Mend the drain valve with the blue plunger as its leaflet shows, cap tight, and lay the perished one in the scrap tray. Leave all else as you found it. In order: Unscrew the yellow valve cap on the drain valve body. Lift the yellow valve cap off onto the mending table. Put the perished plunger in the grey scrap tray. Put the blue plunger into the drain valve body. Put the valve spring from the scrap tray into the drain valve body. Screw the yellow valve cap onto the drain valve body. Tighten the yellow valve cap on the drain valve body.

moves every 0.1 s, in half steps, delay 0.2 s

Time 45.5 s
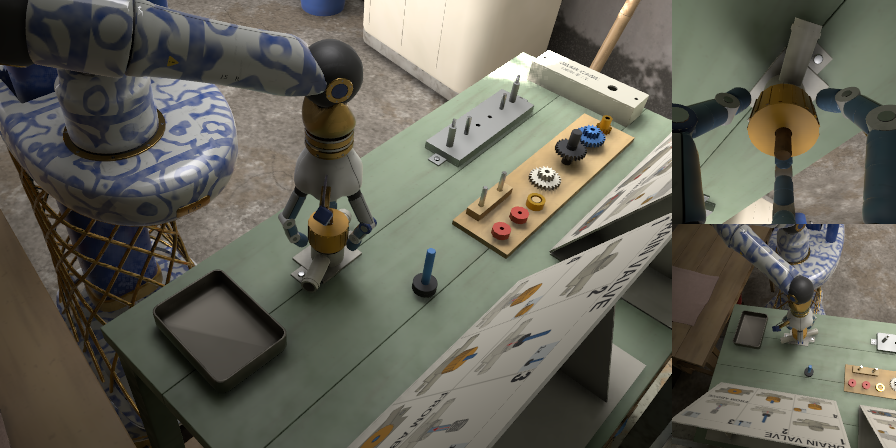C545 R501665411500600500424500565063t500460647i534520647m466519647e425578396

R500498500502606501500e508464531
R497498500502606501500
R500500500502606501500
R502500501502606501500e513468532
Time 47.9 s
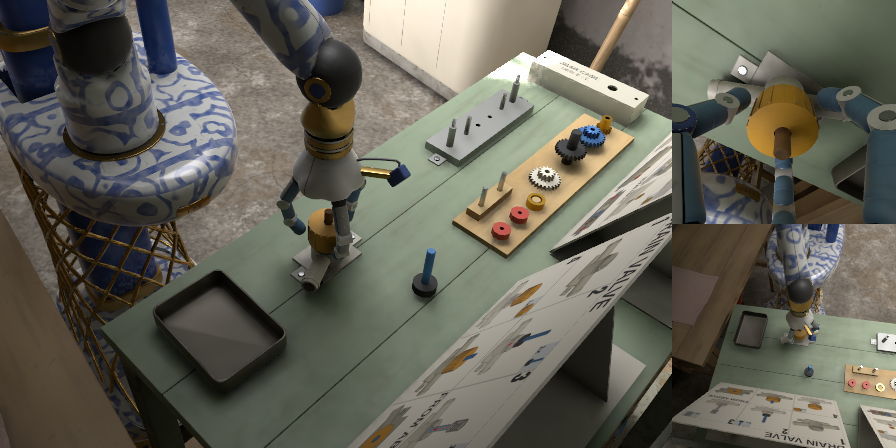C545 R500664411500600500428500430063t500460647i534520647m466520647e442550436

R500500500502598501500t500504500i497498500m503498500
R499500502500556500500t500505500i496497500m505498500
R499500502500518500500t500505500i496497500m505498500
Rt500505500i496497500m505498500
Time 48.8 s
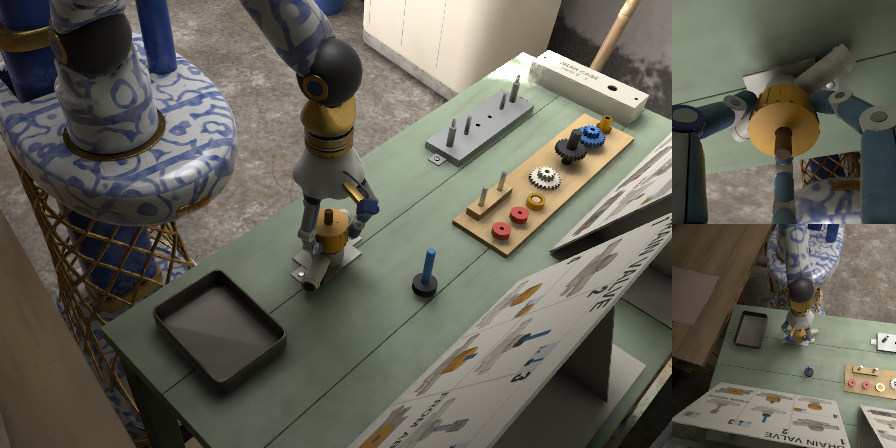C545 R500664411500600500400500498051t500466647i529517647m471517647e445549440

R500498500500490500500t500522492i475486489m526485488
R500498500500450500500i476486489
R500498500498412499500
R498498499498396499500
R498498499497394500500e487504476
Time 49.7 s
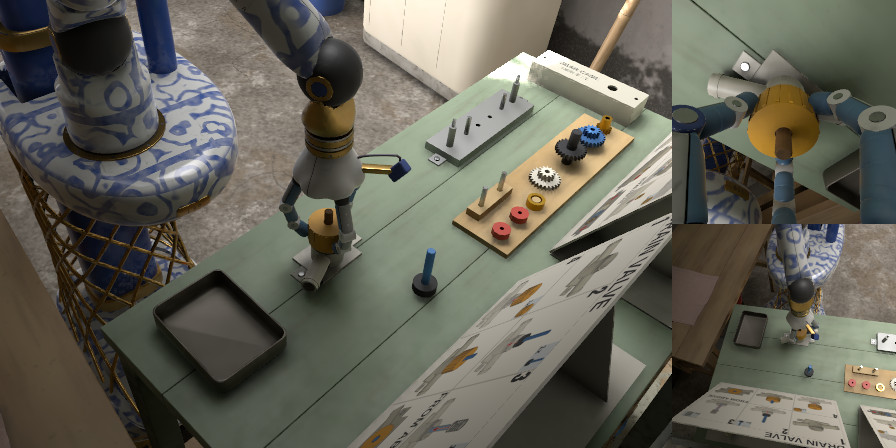C545 R500664411500600500451500413048t500468646i527516646m472516646e442550435

R498498499497394500500e484508473
R498498499497394500500
R498498499498392499500
R498498499498394499500
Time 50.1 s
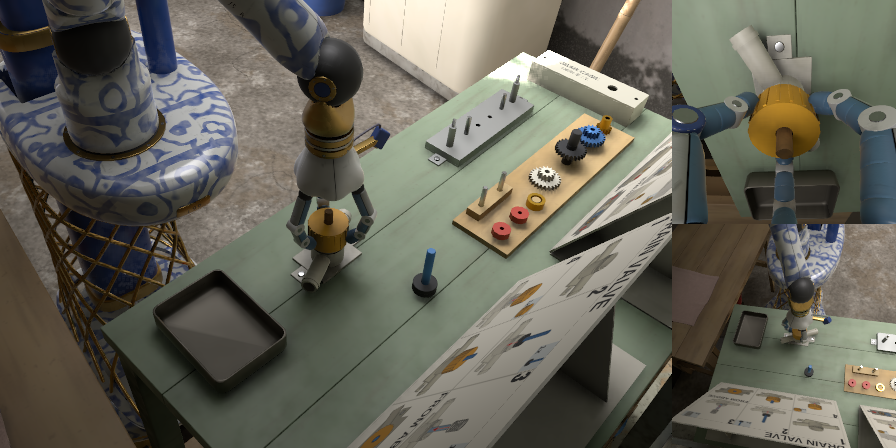C545 R500664411500600500529500404048t500468646i528516646m473517646e439551430

R500498500498394499500
R500498500498394499500e483516467
R498498499498392499500
R498498499498394499500
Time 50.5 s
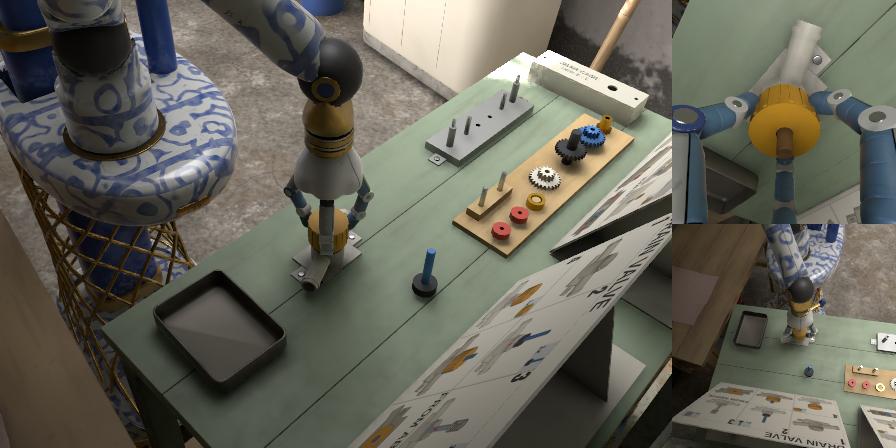C545 R500664411500600500589500454048t500468646i528516646m473517646e436553424

R500498500498394499500
R500498500498394499500t500519493m523483488e483524462
R500498500498394499500
R500498500498392499500
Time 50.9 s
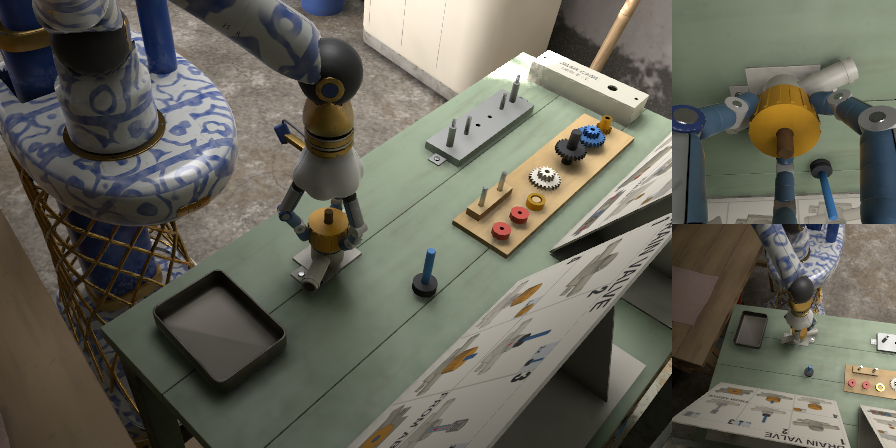C545 R500664411500600500595500532048t500468646i528516646m473517646e432557417

R500498500498392499500
R500498500498394499500e483534462
R500498500498394499500
R500498500501392498500
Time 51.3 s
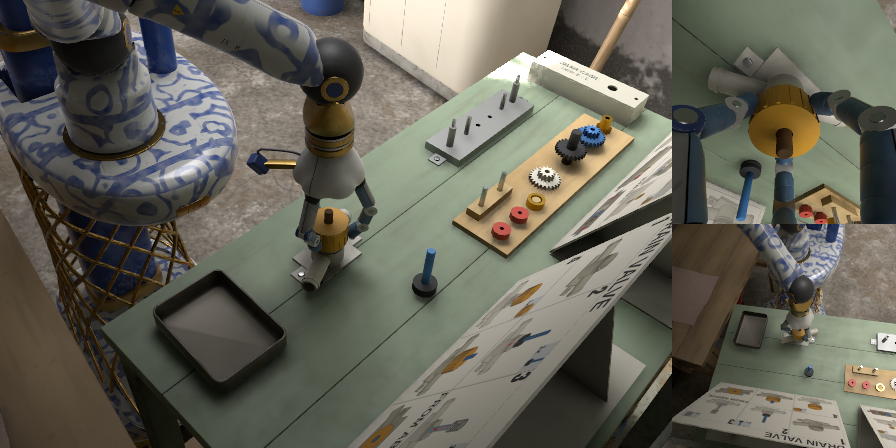C545 R500664411500600499543501590048t500468646i527516646m472516647e429563409

R500498500500394500500
R500498500498394499500
R500498500500394497500i478485489m525485488e487540468
R500498500500394497500
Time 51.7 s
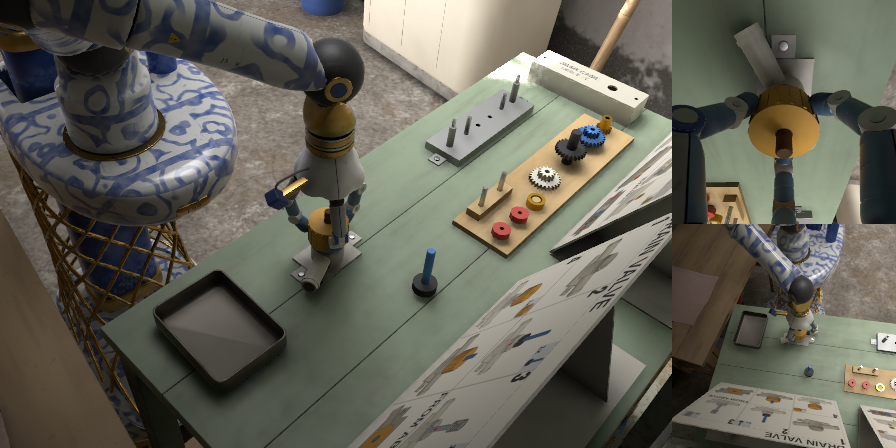C545 R501664410499600500465500594048t500468646i527516646m472516647e426571401

R500498500498392499500
R499498502498392499500
R499498502500394500500e494540476
R500496500500404500500
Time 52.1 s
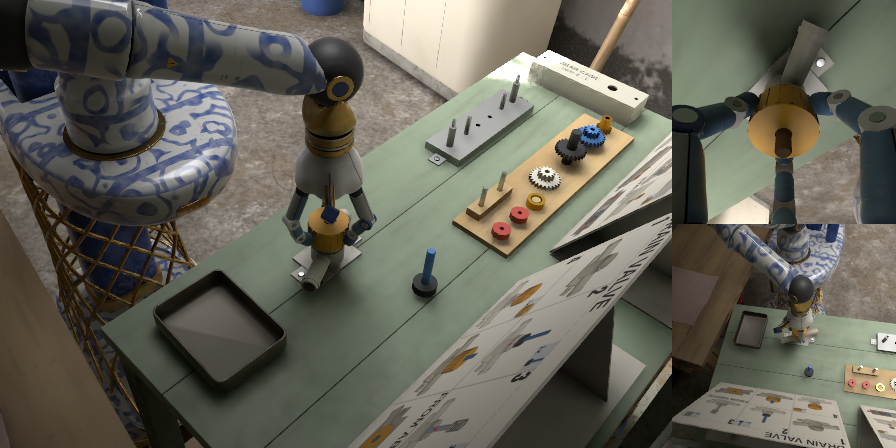C545 R501664410500600499409500540048t500468646i527516646m472517647e425579395

R500494500500442500500
R499492502500480500500
R499494502
hold
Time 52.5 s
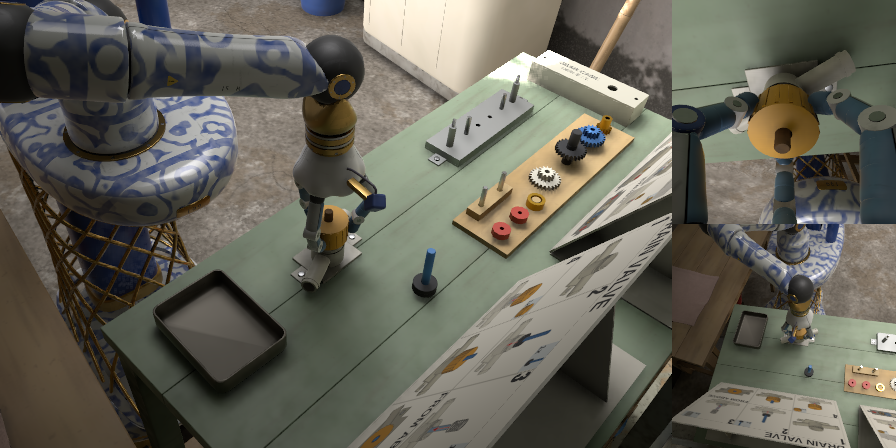C545 R501663411500600500401500486048t500468646i528515646m472517646e424585392

hold
R500484500
R500468500
R500450500500502500500
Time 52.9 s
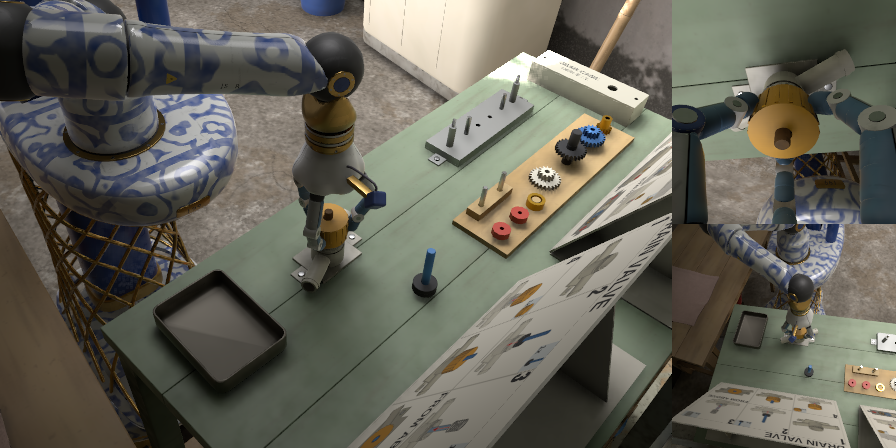C545 R500662411500600500401500486048t500468646i528515646m472517646e423585392

R503442503500506500500i477488490m523482488
R518448510500510500500i477489490m522480488
R534464518500514500500e535488511
R558482533500520500500
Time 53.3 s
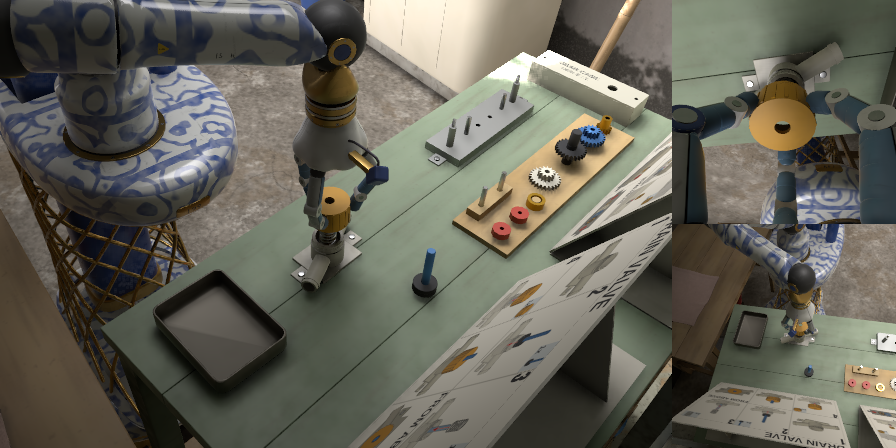C545 R501652411500600500401500489047t500468646i527514646m473519646e422580394

R576496543500526500500
R582504548500528500500
R579512546500530500500i479490491m523481488
R561528536501528498500e567518517
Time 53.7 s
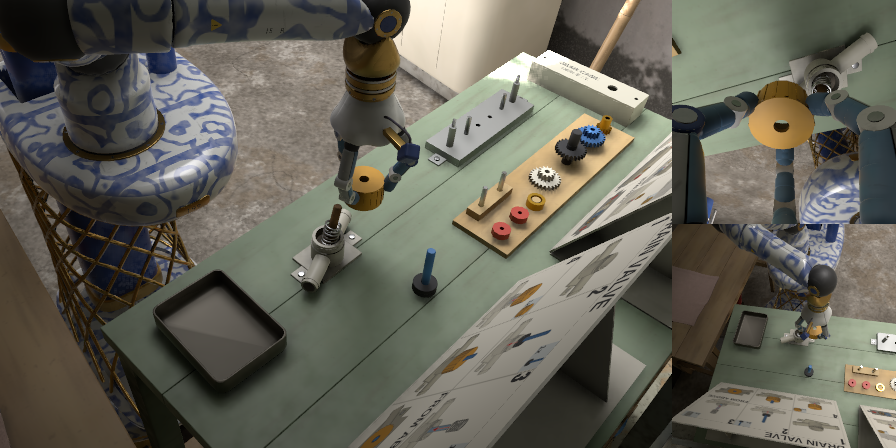C545 R515648418500600500400500505047t500467646i526514645m472517646e434578398

R546548526501524498500
R527570515501522498500
R512584508498520499500
R503580503498514499500m523480488
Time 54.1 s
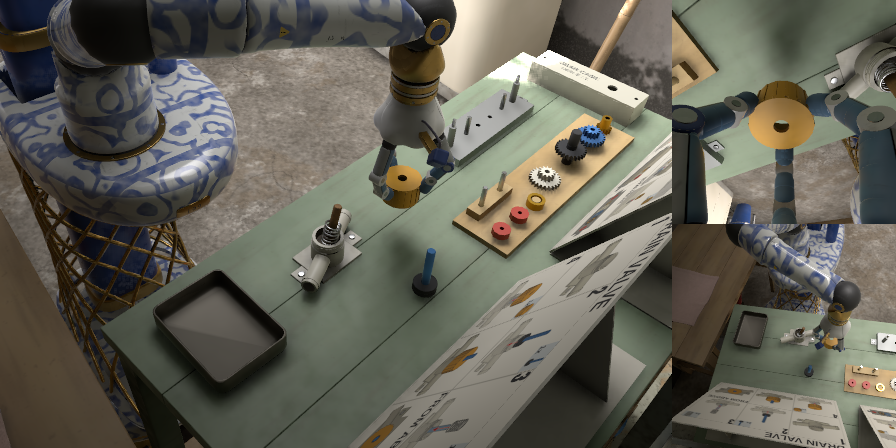C545 R527656425499600500403499525047t500467646i526515645m471517646e450581402

R500564500501508498500
R498544499e505524488
R498528499t500516495i485492494m519486492e502518491
R500520500t500505499i495497499m507495498e501510496
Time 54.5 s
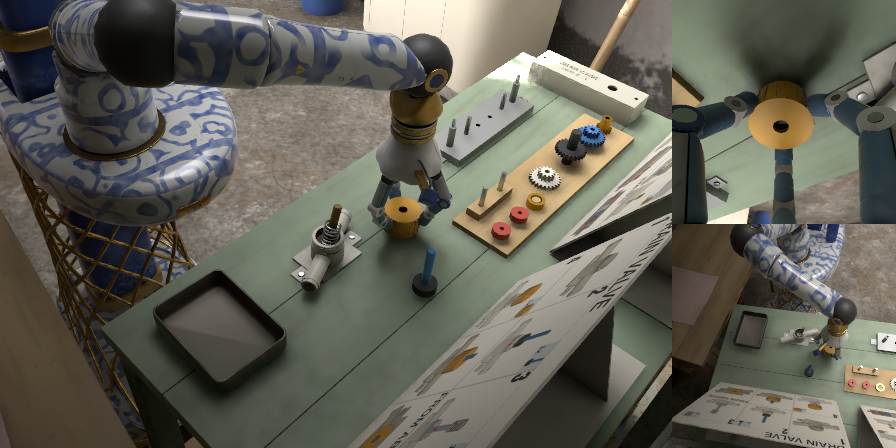C545 R528672426499600500406499534047t500467646i525515645m471517646e454586401

Rt500499500i501500500m500500501e503510497
R500518500499500502500t500498500i501500500m499500500
Rt500498500i502501500m499501500
Rt500498500i502501500m499501500
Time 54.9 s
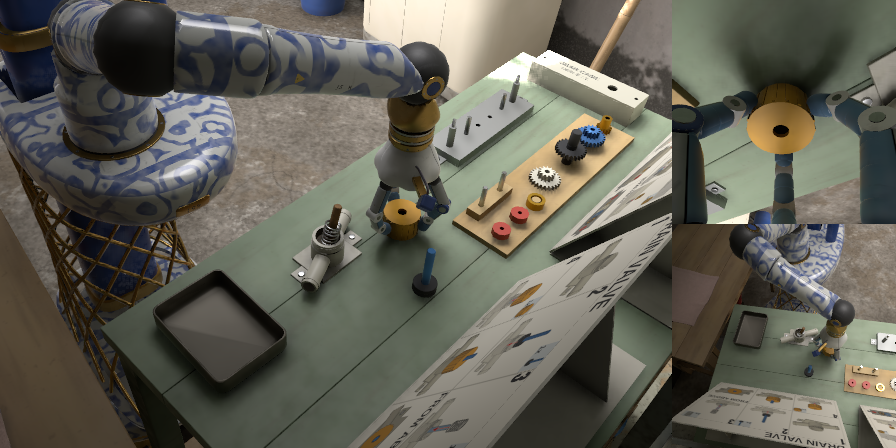C545 R528674426500600500406500534050t500466646i526515645m469518647e454588400

Rt500495500i506504501m496502500
Rt500494500i508504501m495503500
Rm496502500
Rt500498500
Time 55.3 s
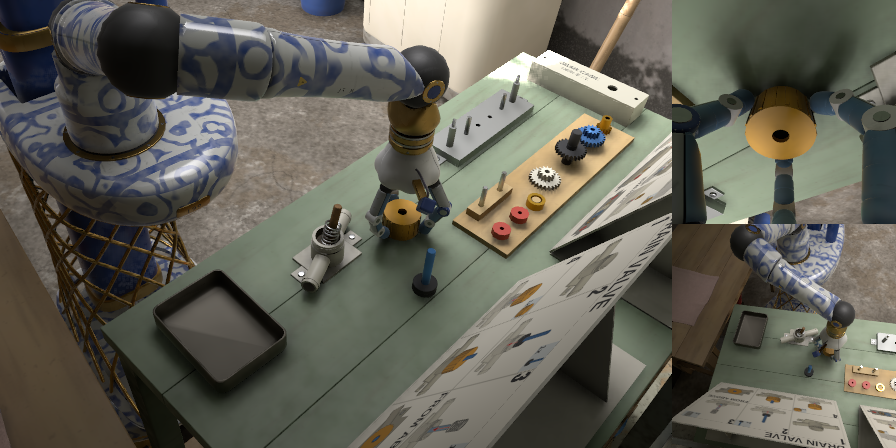C545 R528675426500600500406500534058t500462647i530517646m467519647e455589400

R498494499i502501500
R498472499
R499446502498502499500
R499422504485510496500
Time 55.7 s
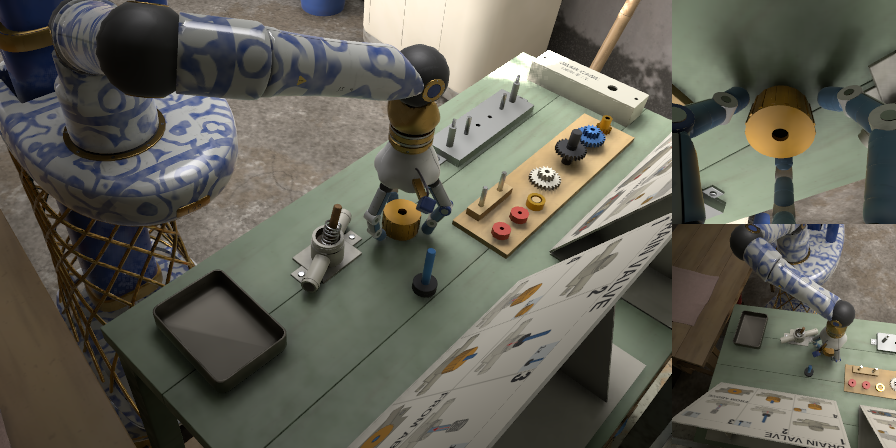C545 R528674426500600500406500534066t500459646i535520646m464521647e455589400

R497410503470516493500t500503500i498499500m503499500
R490414502458522488500t500508500i493496500m507496500e489416559
R481430497453524487500t500512500i490495500m511494500
R469448490453526484500t500511500i490495500m510494500
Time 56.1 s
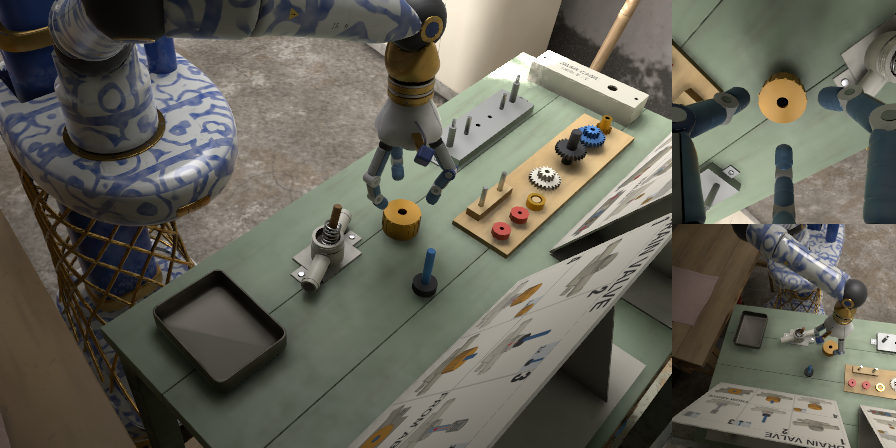C545 R528656426504599484409510541064t500460646i535520646m465520647e452577406

R456466484453526481500t500503499i496498499m504497498
R443484475453524478500t500509497i488493496m512493495e474444559
R438498471454522477500t500502500i498499500m502499500e481458550
R432508466455520475500t500507499i493496498m508496498e490468546
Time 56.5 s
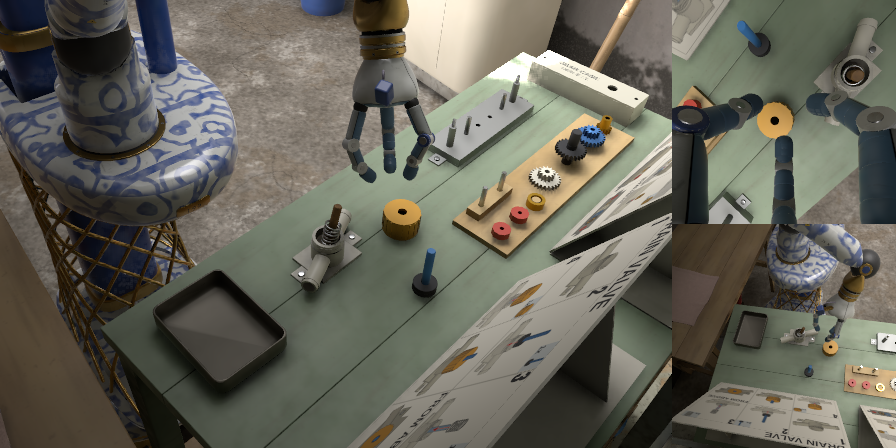C545 R520646422511586450421539548042t500471646i526515646m475514646e447560420

R428512465457518477500t500497502i503502503m496502503e499478538
R436510470469514481500t500498501i502501502e501488524
R453506476481508489500e498494512
R473504485491504495500e497498503
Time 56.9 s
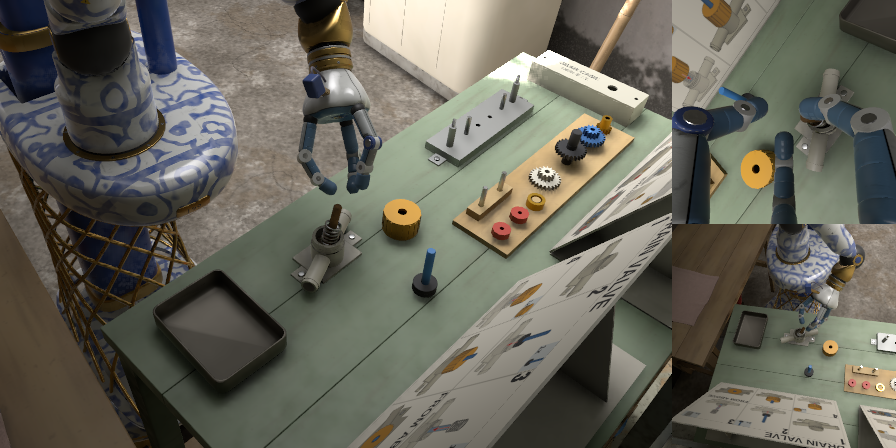C545 R506646414517562424437566541033t500475646i521512646m480512645e444553430

Re501500498
R500500500
hold
R502500501
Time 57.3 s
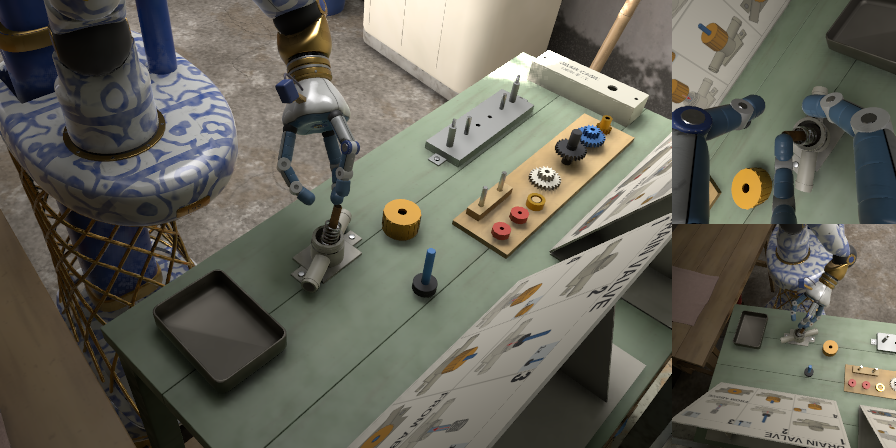C545 R501647412517557420441571538038t500473646i523513647m476513647e444552432

R514502509
R524506515
R521518512
R510530506
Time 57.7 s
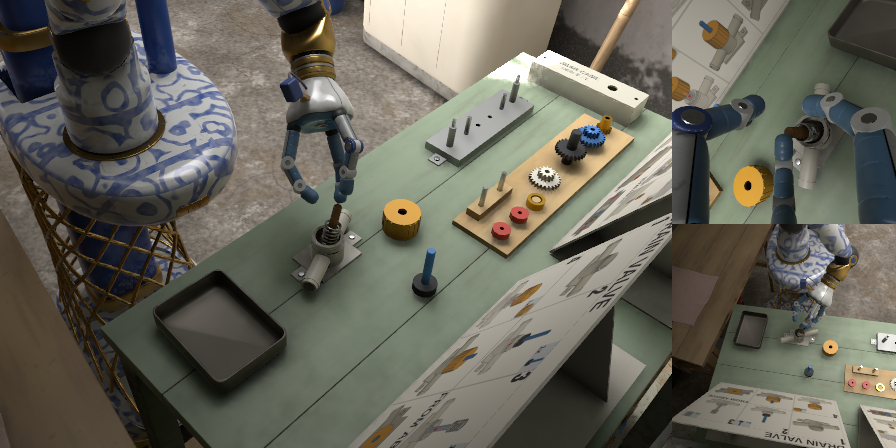C545 R503647413517557420441571538038t500473646i523513647m476513647e445552431

R502538501
R497538497t500502500i497498500m503499500
R492528494i497498499m503498499
R488518490t500503499i495497498m505497498
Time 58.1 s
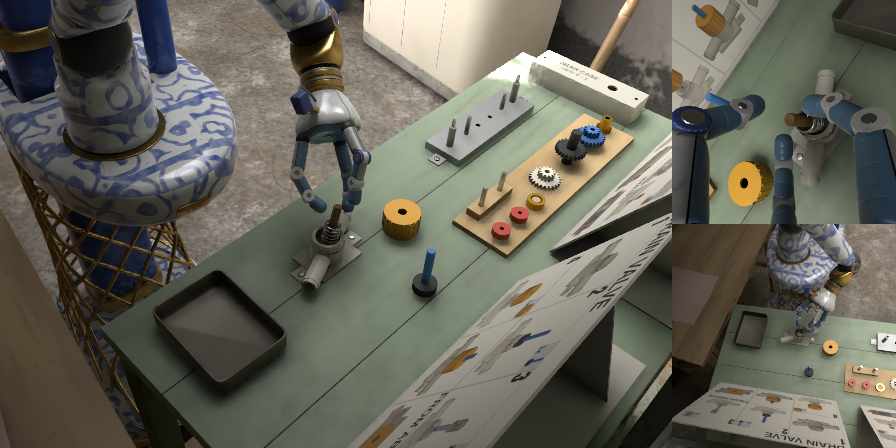C545 R505654414517557420441571538038t500473646i523513647m476513647e452557429

R486510491t500503500i499499500m502499500
R489506491t500502499i496498499m504498499e496504489
R492504494t500502499
R497502497500502500500t500502500i496498499m504498499
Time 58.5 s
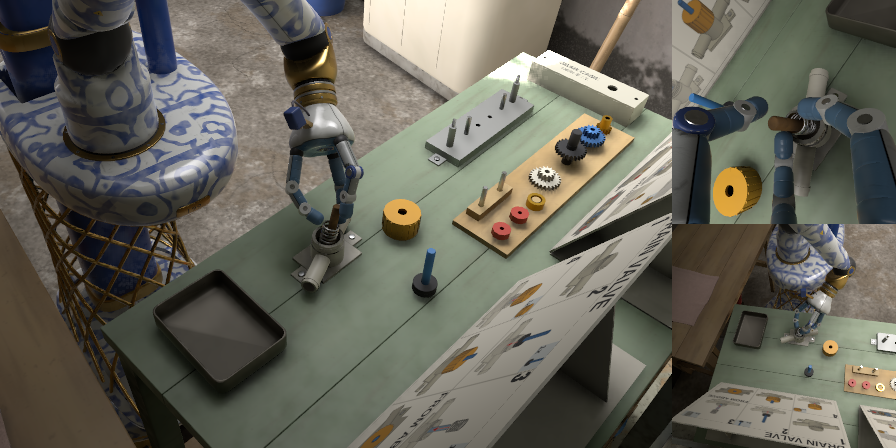C545 R503657413517557420441571538030t500476646i519511646m480511646e454560427

Rt500502501i498499501m502499501
Rt500502501i498499501m502499501
Rt500503501i498499501m502499501
Rt500504500i496498500m504498500
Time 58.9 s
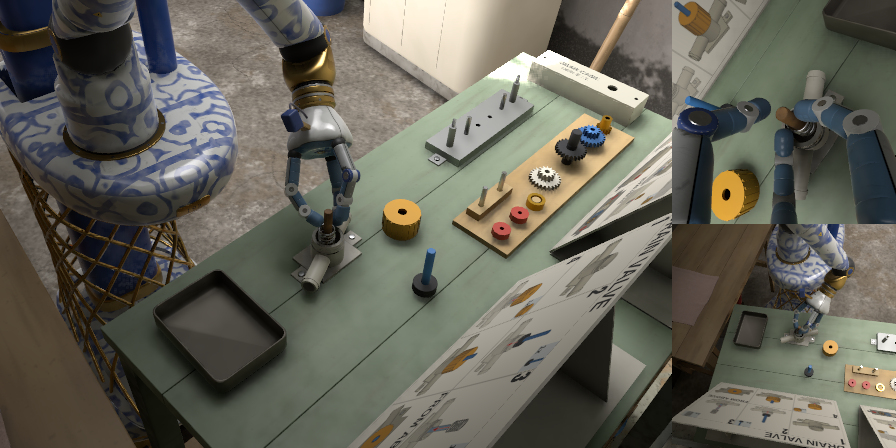C545 R503658412517557420441571538023t500479646i516509646m483510646e454560426

Rt500505500i496498500m504498500
Rt500505500i500499500m501500500
Rt500505500i501500500m500501500
R500496500t500505500
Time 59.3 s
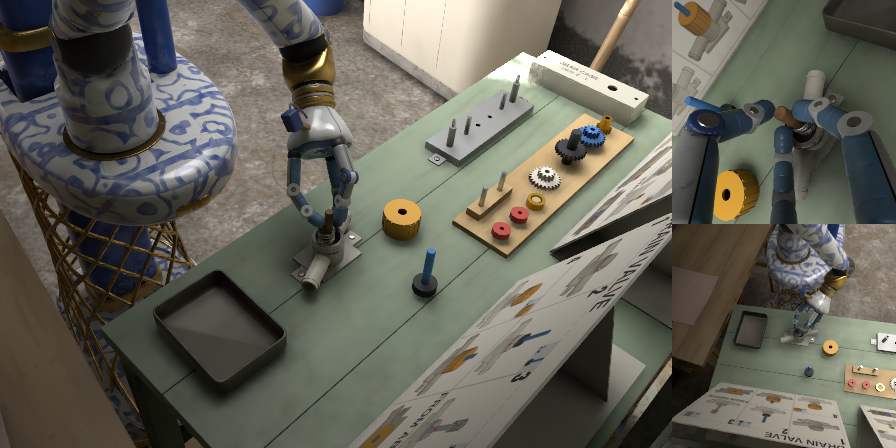C545 R503658412517557420441571538017t500483646i514508647m485508647e454560426

R500484500t500505500
R500472500t500505500
R500464500t500503500i499500499
R498462499t500503498i494497497m506496497
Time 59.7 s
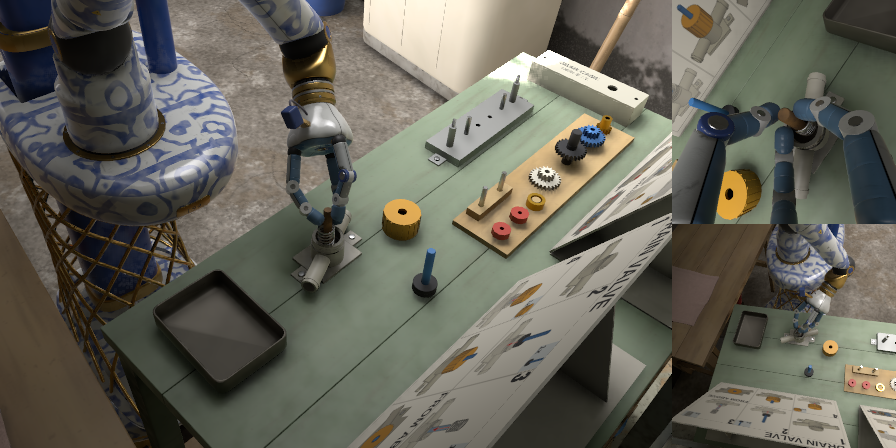C545 R502656412516557420441571539015t500489647i516509647m485509647e453559426

R495460496i493497497
R489462488501502498500t500502500i499499500m502499500
R475474474503508500500t500502501i498499501m502499501e453478512
R461488456504512501500i499499502e455484504
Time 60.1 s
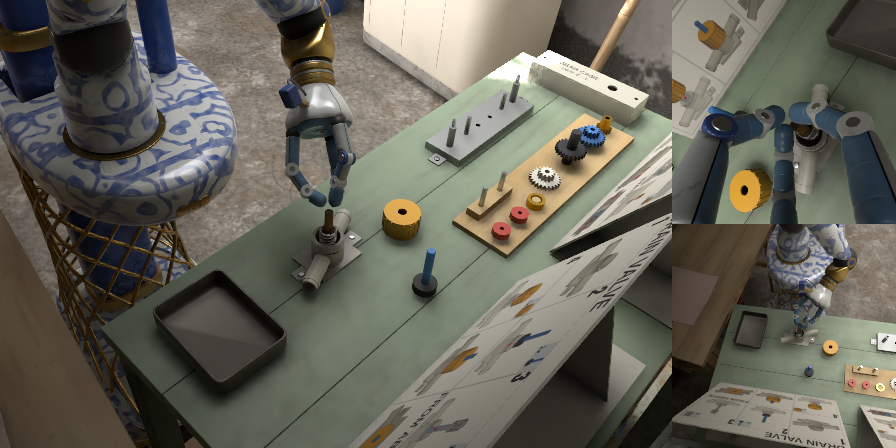C545 R502647411516557420441571539006t500492645i511506645m489506645e446553431

R445498441506520500500t500503501m503498501e452484504
R436498433506526500500i496498500m504498500e455486504
R434498429506530500500t500502500i495497500m504498500
R434500429504532501500m505497500
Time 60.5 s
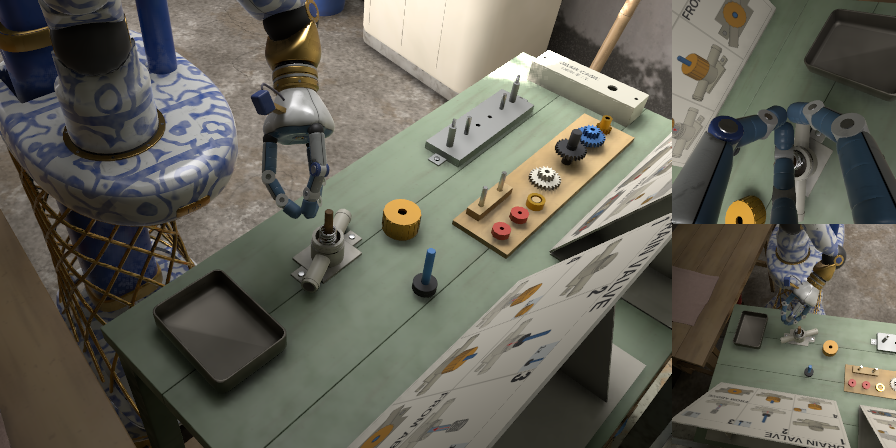C545 R492645401507560421447570548003t500495647i510506647m490506647e436548433

R434500429504532501500i495497499m505497499
R437500431502528501500t500504498i496497497m504497497
R448504443499522502500t500505497i494497496m505497496e483506480
R461512459499514502500
